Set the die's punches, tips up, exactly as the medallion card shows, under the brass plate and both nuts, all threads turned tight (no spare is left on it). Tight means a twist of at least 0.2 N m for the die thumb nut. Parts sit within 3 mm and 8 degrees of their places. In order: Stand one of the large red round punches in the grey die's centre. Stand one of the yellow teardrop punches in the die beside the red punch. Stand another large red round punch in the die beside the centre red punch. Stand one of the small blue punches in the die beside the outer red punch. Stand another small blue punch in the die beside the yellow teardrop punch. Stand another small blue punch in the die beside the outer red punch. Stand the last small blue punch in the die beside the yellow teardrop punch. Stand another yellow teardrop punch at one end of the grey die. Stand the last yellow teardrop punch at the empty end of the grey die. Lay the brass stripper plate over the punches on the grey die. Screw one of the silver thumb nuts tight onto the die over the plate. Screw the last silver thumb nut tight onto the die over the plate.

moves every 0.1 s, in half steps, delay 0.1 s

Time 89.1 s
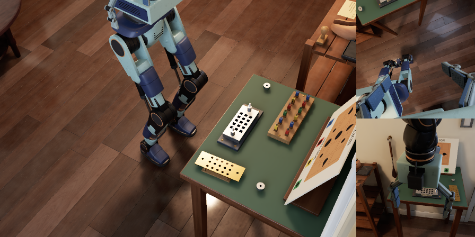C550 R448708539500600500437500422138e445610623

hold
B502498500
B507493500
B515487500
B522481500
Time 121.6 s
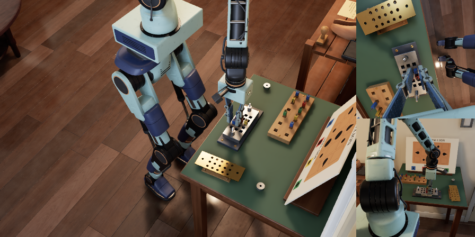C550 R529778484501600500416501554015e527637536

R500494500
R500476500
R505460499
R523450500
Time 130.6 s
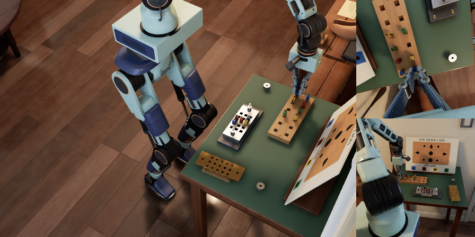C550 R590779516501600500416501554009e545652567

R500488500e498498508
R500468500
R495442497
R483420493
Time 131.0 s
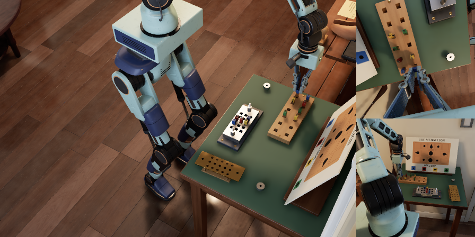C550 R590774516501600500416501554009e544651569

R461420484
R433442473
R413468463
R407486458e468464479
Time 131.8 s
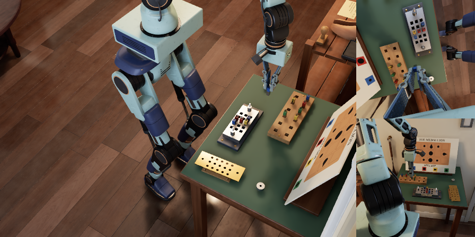C550 R558758502502600500416502554009e527632563

R406510459
R414522462
R434538471
R463550483
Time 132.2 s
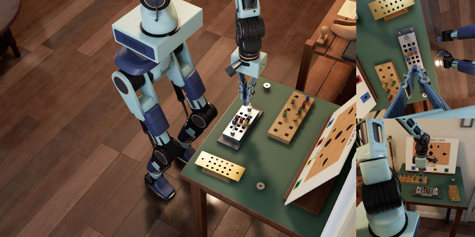C550 R538762494501600500416501554009e522628554

R488550493
R498542499500500500500
R500526500
hold
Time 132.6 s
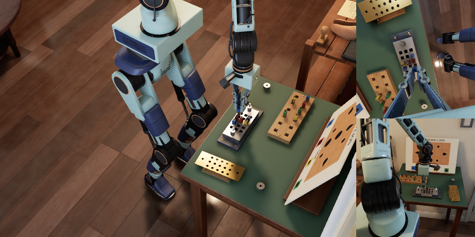C550 R535772492501600500416501554009e525632547

hold
R502500501
hold
R500502500
R498504499
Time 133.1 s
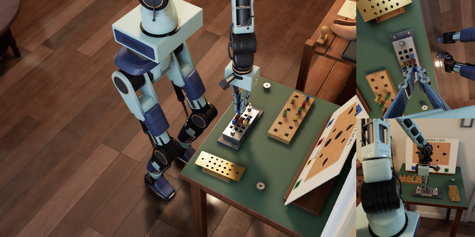C550 R535773492501600500416501554009e526633546

R498506499
R500510500
R500510500
R500512500
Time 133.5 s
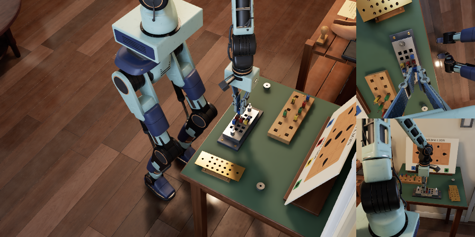C550 R535774492501600500416501554009e526633545

R500512500
R500510500
R500510500e508508498
R500510500
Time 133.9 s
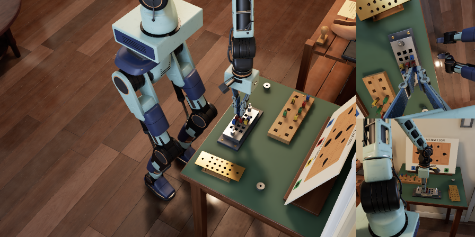C550 R535777492501600500416501555009e527635543

R500508500
hold
hold
R500500500
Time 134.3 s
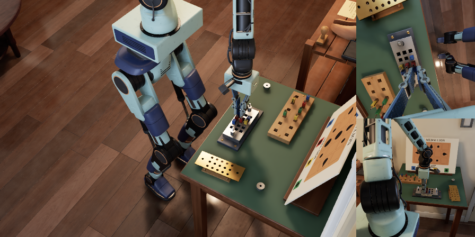C550 R535778492501600500416501554009e528636543

hold
hold
hold
R500500500500500500510
R500500500500500500506
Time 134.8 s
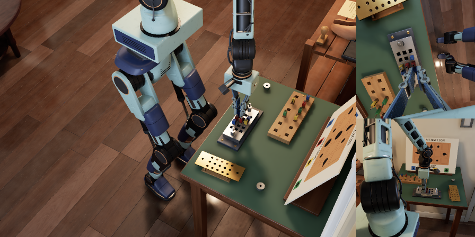C550 R535778492501600500416501554009e528636543

hold
hold
R500496500
R500478500
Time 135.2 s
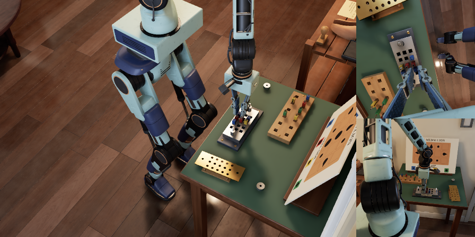C550 R535778492501600500416501554015e528636543

R503460502
R524450507
R551454516500500500507
R578468522
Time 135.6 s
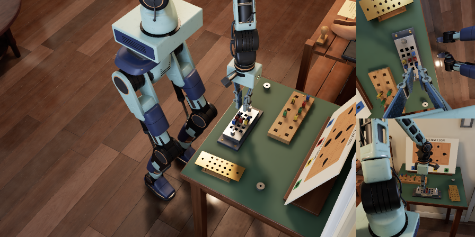C550 R539769493501600500416501554015e526632548

R593484526
R602494527
R604498528
R603500530500500500500e539538532
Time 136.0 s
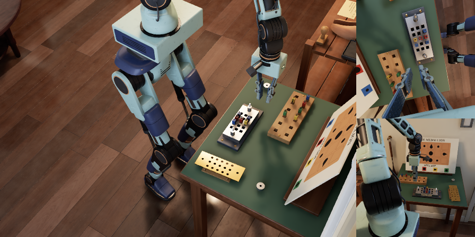C550 R559766499501600500416501554022e530634557

R603500530
R604502528
R601504526
R598514527
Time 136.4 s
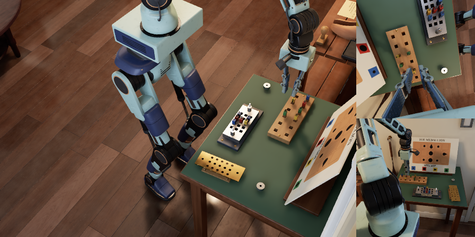C550 R582766505500600500416500554022e539643563

R585526524
R556540514
R528548507
R509544501
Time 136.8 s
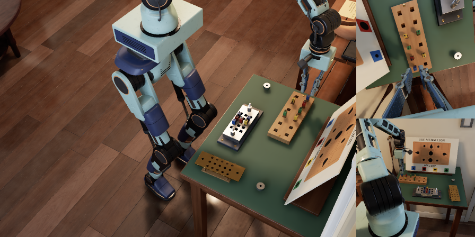C550 R597773510500600500416500554022e546654564

R502534501
R500518500
hold
hold
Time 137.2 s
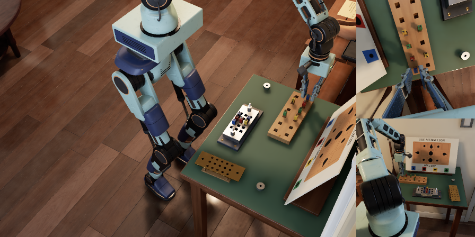C550 R598779510501600500416501554022e548658563

hold
R500500500500500500478
hold
hold
hold
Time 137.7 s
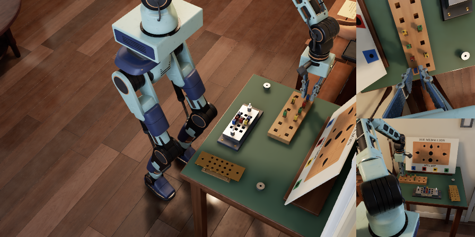C550 R598779510501600500416501554015e548658563

hold
hold
R498494499
R498478499
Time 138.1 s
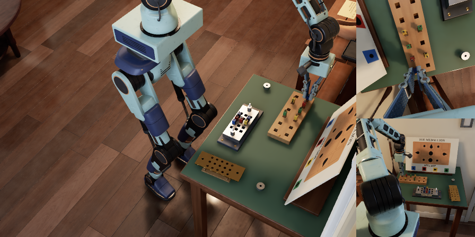C550 R598779510501600500416501554009e548658563

R498456499e489480512
R491430495
R476420489
R450432475
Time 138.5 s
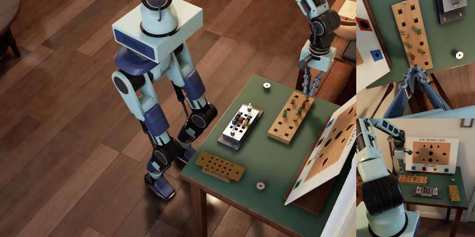C550 R597767509502600500416501554009e543650565

R426454464
R414476457
R410492452
R407500453e477474475
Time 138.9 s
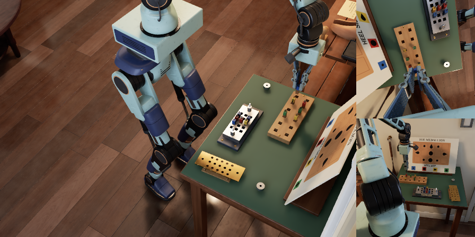C550 R583759502502600500416502554009e537641562

R409500454
R409500454
R410502452
R408504451
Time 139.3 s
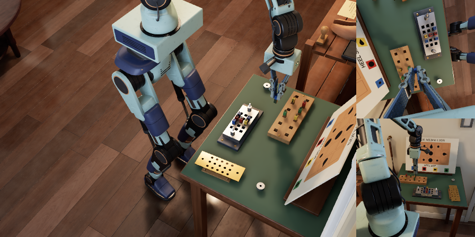C550 R563758492501600500416501554009e531635556

R410506455
R417518456
R430532464
R457546478e508520466
